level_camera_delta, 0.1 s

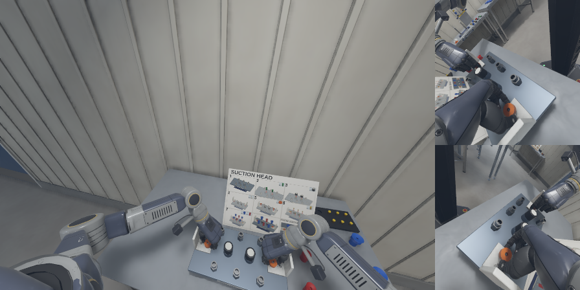R 210 671 226, 14 99 -4, -99 14 6, 13, tips 14 27 124, 16 66 125, 6 44 66, -9 40 59, -21 40 54. L -39 671 289, -14 99 4, -85 -14 50, 13, tips 16 -26 124, 15 -65 125, 7 -44 66, -10 -40 59, -21 -40 53. Base. Camera 767, 0 54 84, 100 0 0

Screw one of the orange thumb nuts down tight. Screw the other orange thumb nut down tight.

R501500499507546497487t503516496i501484495m500500498r500501498l500501499 L500500500493549502487t501483496i503518494m500500497r500499499l500500499 B500500500
